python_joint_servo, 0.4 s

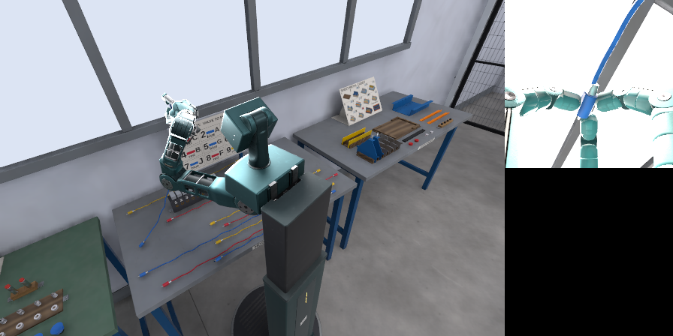R joints -23 84 129 -70 -107 -115, 521 11 650, 100 -3 2, 3 99 13, 16, tips 0 -18 136, 14 8 136, -13 8 136. Torso joints 635. Base. Camera -400 395 1030, 60 -51 -62, -69 -72 -8
arm.servo_j([-0.395, 1.461, 2.255, -1.223, -1.869, -1.999])
arm.gripper.move(0.016)
arm.move_thumb(0.000, -0.018, 0.136)
arm.move_index(0.014, 0.008, 0.136)
arm.move_middle(-0.013, 0.008, 0.136)
torso.move(0.635)
base.move(0.000, 0.000, 0.000)

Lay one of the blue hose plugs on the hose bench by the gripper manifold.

arm.servo_j([-0.212, 1.328, 2.382, -1.259, -1.895, -1.978])
arm.gripper.move(0.002)
arm.move_thumb(0.000, -0.014, 0.134)
arm.move_index(0.014, 0.005, 0.135)
arm.move_middle(-0.012, 0.006, 0.135)
